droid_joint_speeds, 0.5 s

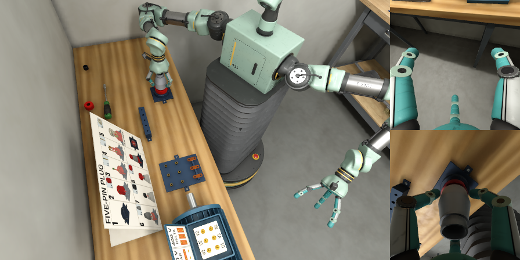R joints 66 69 -62 138 132 -124 -52, 326 -310 90, 0 0 -100, -95 32 0, 64, tips 0 -40 146, 35 20 146, -35 20 146. L joints 43 119 -94 122 -65 -13 -90, 296 575 68, 76 3 -65, 24 -94 24, 142, tips 0 82 147, 71 -41 147, -71 -41 147. Torso joints 305. Base. Camera 849 401 992, -42 -36 -84, -72 70 6

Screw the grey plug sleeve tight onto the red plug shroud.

[-0.28, -0.06, 0.35, 0.00, 0.13, -0.24, -1.64, 0.55, 0.000, 0.000, 0.000, 0.000, 0.000, 0.000, 0.000, 0.000, 0.000, 0.00, 0.00, 0.00, 0.00, 0.00, 0.00, 0.00, 0.00, 0.000, 0.000, 0.000, 0.000, 0.000, 0.000, 0.000, 0.000, 0.000, 0.000, 0.000, 0.000, 0.000]
